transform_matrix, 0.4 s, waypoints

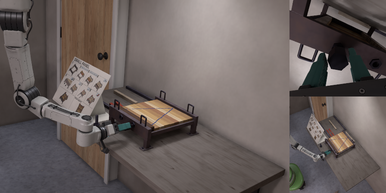R 758 -265 86, 100 0 0, 0 82 -57, 42. Base. Camera -196 -1518 842, 61 71 -35, 78 -62 8
matrix: -0.003 0.001 1.000 0.758 -0.569 0.822 -0.002 -0.265 -0.822 -0.569 -0.002 0.086; gripper: 0.042
base: 0.000 0.000 0.000

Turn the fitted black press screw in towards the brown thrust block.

matrix: 0.003 0.005 1.000 0.758 -0.667 0.745 -0.002 -0.264 -0.745 -0.667 0.006 0.086; gripper: 0.000
